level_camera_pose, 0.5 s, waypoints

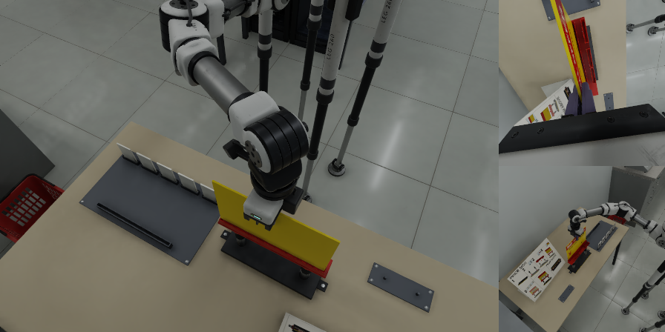R 22 563 252, 0 100 0, 49 1 87, 3. Base. Camera 869, -3 84 54, 100 3 0
R505641313500600500549501587003 B500500500

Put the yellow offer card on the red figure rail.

R505644313500600501549499587000
